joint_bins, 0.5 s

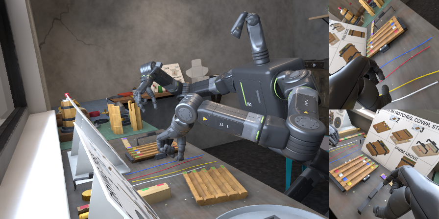R joints 75 59 -36 102 96 -82 20, 506 -243 152, -18 38 -91, 90 43 0, 35, tips 15 12 124, 15 81 125, 6 43 74, -10 40 66, -21 39 59. L joints 76 50 -53 98 94 -72 -37, 537 180 39, 12 -3 -99, -25 97 -6, 4, tips 18 -33 107, 18 -61 108, 6 -44 75, -10 -40 66, -21 -39 60. Torso joints 171. Base. Camera 793 1083 390, -26 -95 -18, -95 28 -12

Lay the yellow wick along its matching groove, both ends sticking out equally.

128 128 128 128 128 128 128 93 128 128 128 128 128 128 128 128 128 128 128 128 128 128 128 119 126 121 111 138 131 115 12 128 128 128 128 128 128 128 128 128 128 128 128 128 128 128 127 128 128 128
